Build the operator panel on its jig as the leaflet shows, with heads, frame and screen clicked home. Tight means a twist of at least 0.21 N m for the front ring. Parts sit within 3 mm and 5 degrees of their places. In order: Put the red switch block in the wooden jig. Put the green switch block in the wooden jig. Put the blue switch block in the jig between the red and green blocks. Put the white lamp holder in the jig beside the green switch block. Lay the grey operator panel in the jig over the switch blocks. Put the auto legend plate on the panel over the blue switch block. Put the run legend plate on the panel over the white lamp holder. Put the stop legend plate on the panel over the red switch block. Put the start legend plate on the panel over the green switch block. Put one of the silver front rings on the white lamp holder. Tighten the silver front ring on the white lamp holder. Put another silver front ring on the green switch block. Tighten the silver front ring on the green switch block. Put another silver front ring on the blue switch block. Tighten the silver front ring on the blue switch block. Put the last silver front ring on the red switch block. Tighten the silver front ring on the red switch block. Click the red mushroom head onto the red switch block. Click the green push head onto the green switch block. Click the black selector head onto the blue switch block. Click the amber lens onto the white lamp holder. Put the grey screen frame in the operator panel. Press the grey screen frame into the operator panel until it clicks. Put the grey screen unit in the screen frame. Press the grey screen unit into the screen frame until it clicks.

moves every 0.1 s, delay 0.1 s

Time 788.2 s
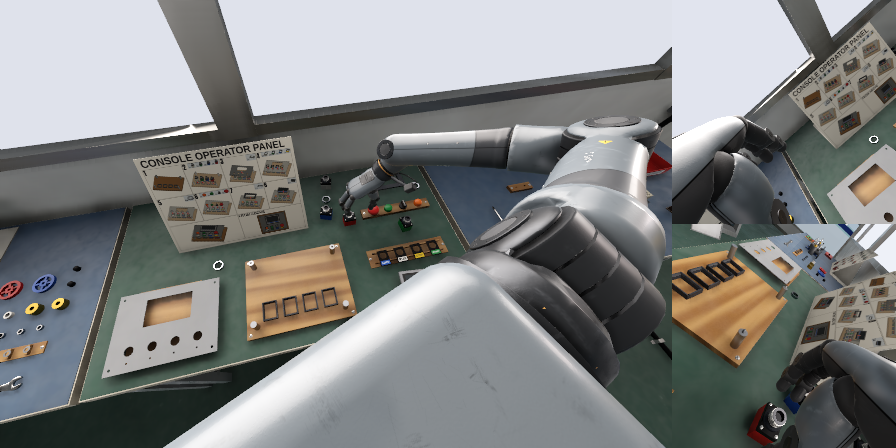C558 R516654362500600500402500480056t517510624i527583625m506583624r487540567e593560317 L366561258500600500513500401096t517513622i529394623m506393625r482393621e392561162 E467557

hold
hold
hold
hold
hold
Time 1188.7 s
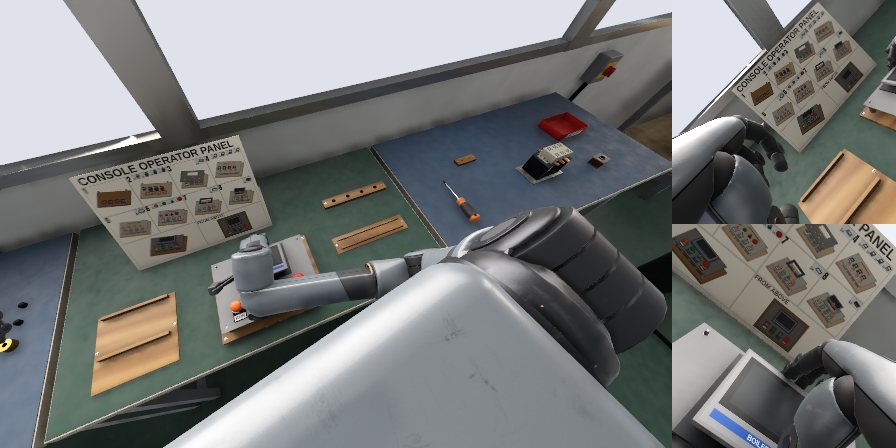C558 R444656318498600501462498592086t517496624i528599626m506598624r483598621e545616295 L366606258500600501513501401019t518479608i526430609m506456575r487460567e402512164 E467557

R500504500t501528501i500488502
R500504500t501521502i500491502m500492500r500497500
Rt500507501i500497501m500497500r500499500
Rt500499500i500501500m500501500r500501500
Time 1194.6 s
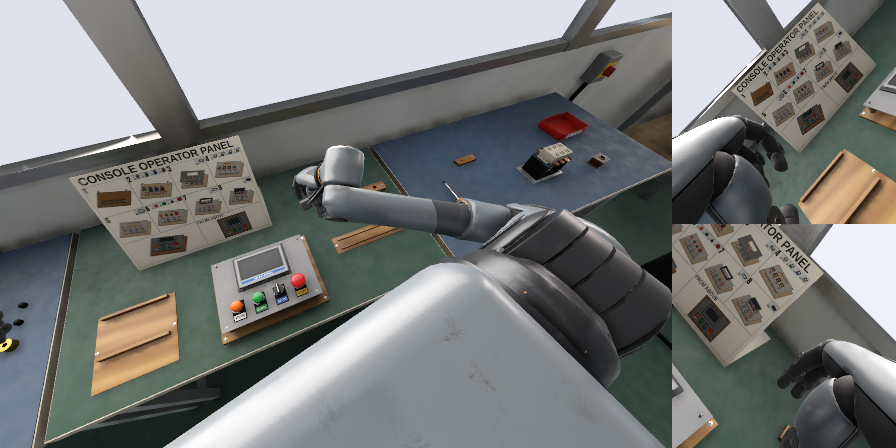C558 R484627350499600500435499576067t517505623i527588625m506588625r484588621e584594306 L366606258500600501513501401019t518479608i526430609m506456575r487460567e402512164 E467557

R553475519500491500500
R554475515500491500500
R554475512500491500500e529466472
R552475510499491499500e521482470
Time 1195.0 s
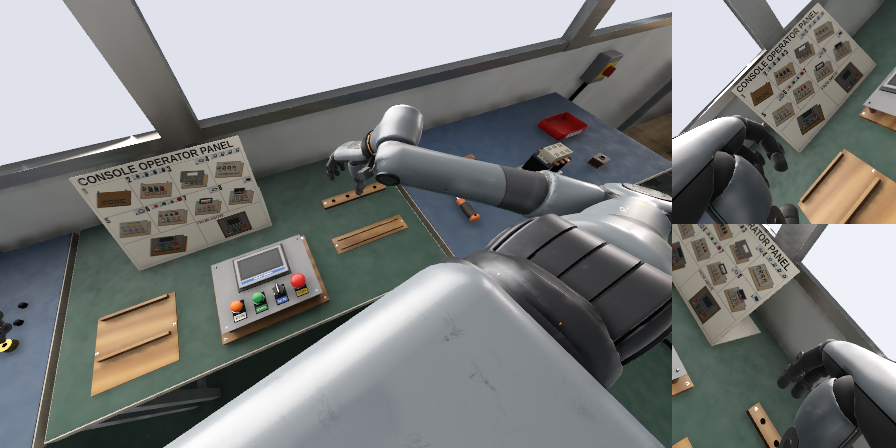C558 R504618357499600500426499567067t517505623i527588625m506588625r484588621e603574298 L366606258500600501513501401019t518479608i526430609m506456575r487460567e402512164 E467557

R549478509499492499500e514491473
R542482508499493499500
R532487506499495499500
R522492505499497500500
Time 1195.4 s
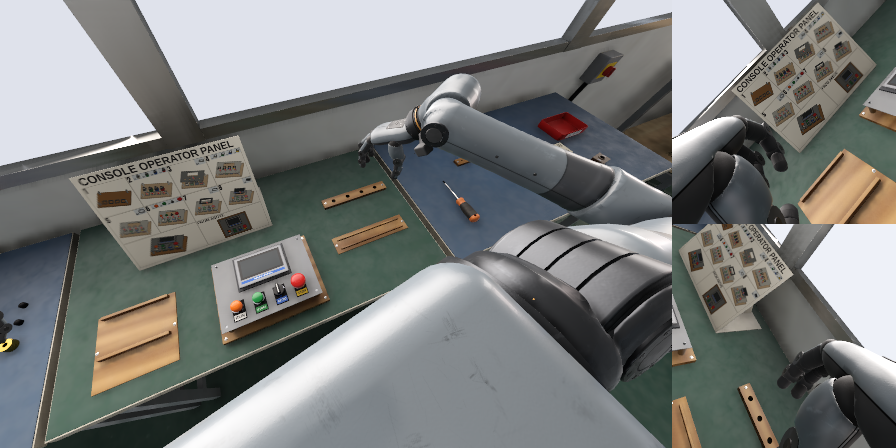C558 R527607361499600500417499556067t517505623i527588625m506588625r484588621e610569286 L366606258500600501513501401019t518479608i526430609m506456575r487460567e402512165 E467557

R511496503
R503499501500500499500
R500500500
hold
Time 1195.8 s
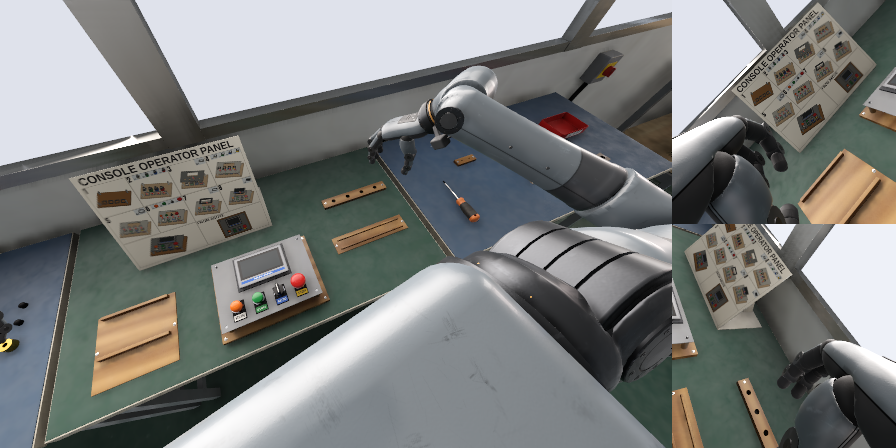C558 R531606362500600500416500554067t517505623i527588625m506588625r484588621e610569284 L366606258500600501513501401019t518479608i526430609m506456575r487460567e402512165 E467557

hold
hold
hold
hold
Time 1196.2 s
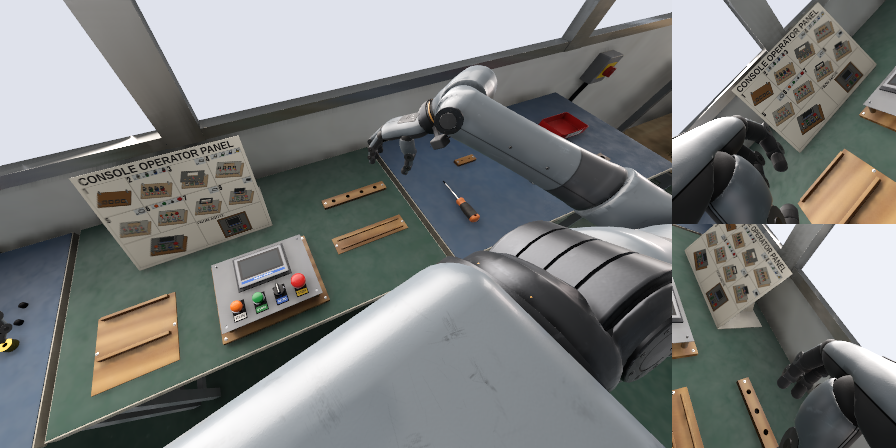C558 R531606362500600500416500554067t517505623i527588625m506588625r484588621e610569284 L366606258500600501513501401019t518479608i526430609m506456575r487460567e402512165 E467557

hold
hold
hold
hold
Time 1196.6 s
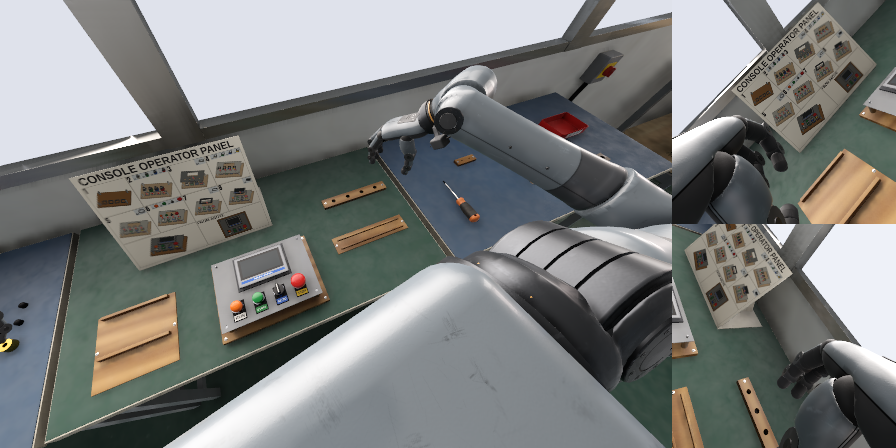C558 R531606362500600500416500554067t517505623i527588625m506588625r484588621e610569284 L366606258500600501513501401019t518479608i526430609m506456575r487460567e402512165 E467557

done
